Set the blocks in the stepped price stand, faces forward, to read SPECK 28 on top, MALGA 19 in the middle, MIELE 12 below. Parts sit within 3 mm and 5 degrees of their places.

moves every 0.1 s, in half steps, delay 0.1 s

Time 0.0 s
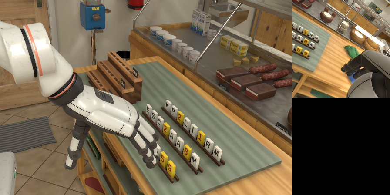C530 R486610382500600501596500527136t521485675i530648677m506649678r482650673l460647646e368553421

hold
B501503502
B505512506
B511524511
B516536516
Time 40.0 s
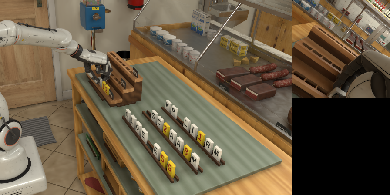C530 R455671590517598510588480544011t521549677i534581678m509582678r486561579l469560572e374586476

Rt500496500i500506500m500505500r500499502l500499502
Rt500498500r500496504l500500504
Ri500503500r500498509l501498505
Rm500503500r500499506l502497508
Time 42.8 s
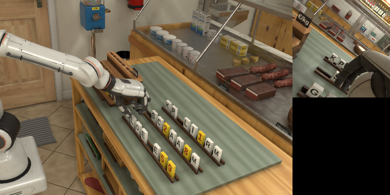C530 R498667515522597511587476543024t521544676i534589678m509590678r486557594l470556585e359588480

hold
hold
hold
R499500502
hold
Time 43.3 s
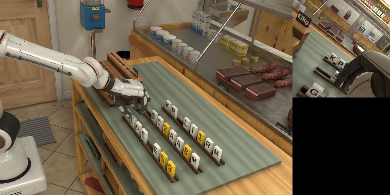C530 R498667515522597511587476544024t521544676i534589678m509590678r486557594l470556585e358588480

R499500502
hold
hold
hold
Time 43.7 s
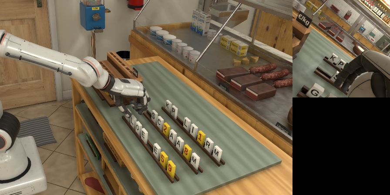C530 R498667515522597511587476544024t521544676i534589678m509590678r486557594l470556585e358588480

R499510497
R499520497
R500528500499498502500
R500528500t500502500i500496500m500497500
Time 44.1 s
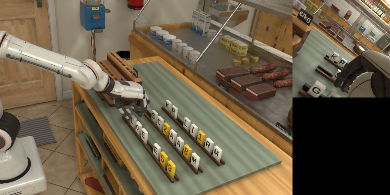C530 R498671515521597511587476544024t521544676i534589678m509590678r486557594l470556585e360588480

R500522500t500504500i500494500m500495500
R498516499t500504500i500494500m500495500
Rt500504500i499494500m500495500
R500502500t500504500i499494500m500495500
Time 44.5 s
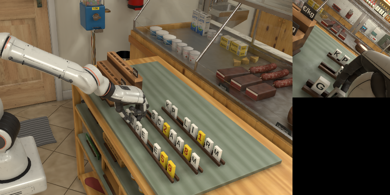C530 R498675515521597511586477544012t521548676i534581679m509583678r486557594l470556585e361588480

Rt500504500i500493500m500495500
Rt500499500i500498499m500495500
Rt500501500i500497499m500499500
Rt501509497i499494498m500498498r500500498l500500498
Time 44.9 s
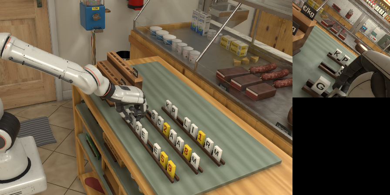C530 R498674515521597511586476544010t521548677i534578679m509579678r486557594l470556585e361588480

Rt502517495i498492497m500495497r500500496l501500496
R500496500t502521493i497489496m500492496r500500496
R501480498r500500496l501501496
R500458500t502519494r500500496l501501496
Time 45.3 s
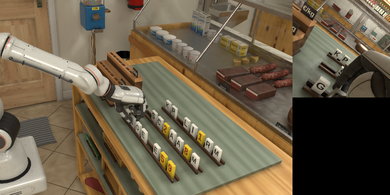C530 R498672515521597511586476544007t521550676i534578678m510579678r486557588l470556580e360588480

R496434505r500501496
R490414515r500501496l500501497
R481408531r500501496l500501497
R472416549
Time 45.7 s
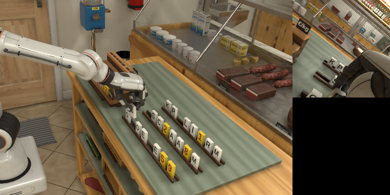C530 R496656519521597511586476544007t521550676i534577678m510579678r486558584l470558576e355589479

R462434566r499501496l500501497
R454448578497500501500
R450460587496500500500
R452468588r500502499l500501499
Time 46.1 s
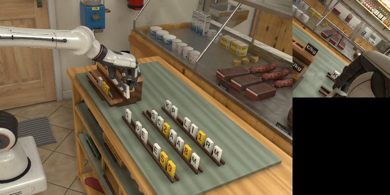C530 R485643537522597508587477545007t521550676i534577678m510579678r486559580l469559573e351591471

R448472591497500501500
R449474589497500501500
R452474588497498501500
R450472591497498501500
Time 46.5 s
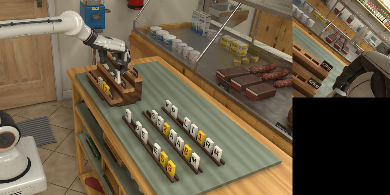C530 R476638555522597505587478545007t521550676i534577678m510579678r486560580l469560573e357590465

R449472589497500501500
R449472589497500501500
R450474587
R449474589499498502500
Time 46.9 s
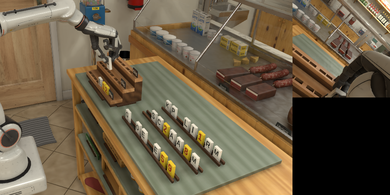C530 R463631577522598503587479545007t521550676i534577678m510579678r486560580l469560573e368588468

R449482589497498501500
R450496587496500503500
R455530576496500503500
R465564561
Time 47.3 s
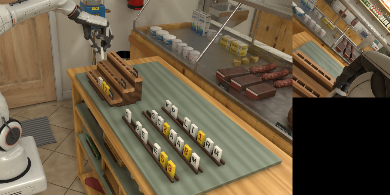C530 R454632593521598500587481545007t521550676i534577678m510579678r486560580l469560573e376586478

R476590542500498500500
R484598524500498500500
R493600510
R496594503t504519494r499501499
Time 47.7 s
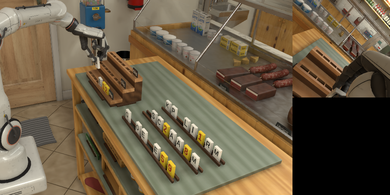C530 R450655600521598498587482546007t521550676i534577678m510579678r486560580l469560573e378586484

R498574499
R499552497
R502524496
R502506496
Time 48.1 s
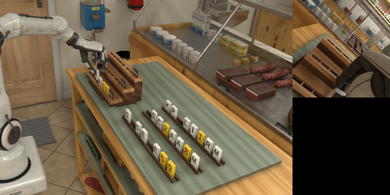C530 R450665600521598499587482546007t521550676i534578678m510579677r485561579l469560572e378586485

hold
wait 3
R500496496
R501496494
hold
